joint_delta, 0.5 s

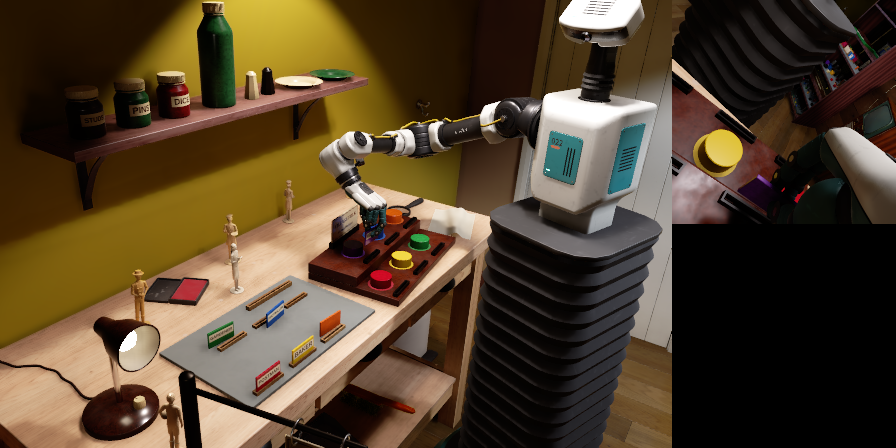R joints 5 66 107 110 -101 -92, 319 -369 1012, 4 10 -99, -41 91 7, 0, tips 16 40 124, 24 55 126, 7 55 125, -10 43 56, -22 42 51. Torso joints 433. Base. Camera 1219 734 1684, -52 -74 -42, -82 57 2

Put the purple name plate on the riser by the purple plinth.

R514420491419447477500t502511496i499495498m499495498r500500500l500500500
